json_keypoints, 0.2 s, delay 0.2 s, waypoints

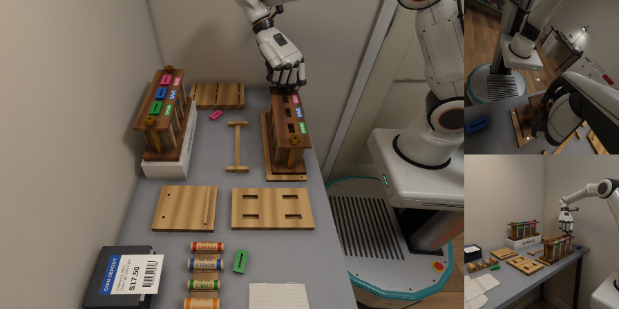R 525 -113 131, -2 2 -100, -72 69 3, 15, tips 24 41 154, 25 91 156, 9 64 89, -15 61 79, -31 60 72. Base. Camera 609 644 620, 9 -67 -73, -99 -10 -3
{"arm": {"points": [527.8, -116.1, 251.0, 538.1, -125.3, 130.5, 512.7, -101.0, 131.6], "thumb": [24.3, 41.1, 154.5], "index": [24.8, 91.0, 155.9], "middle": [9.2, 64.1, 89.4], "ring": [-14.7, 61.4, 79.3], "little": [-31.4, 59.8, 72.1]}, "base": [0.0, 0.0, 0.000]}

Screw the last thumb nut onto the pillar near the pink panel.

{"arm": {"points": [527.1, -114.2, 250.8, 543.5, -117.3, 130.2, 503.7, -107.5, 131.5], "thumb": [23.3, 37.1, 154.5], "index": [23.8, 96.0, 155.9], "middle": [9.2, 62.4, 103.3], "ring": [-14.6, 59.5, 88.9], "little": [-31.2, 57.9, 80.8]}, "base": [-0.6, 0.0, 0.000]}
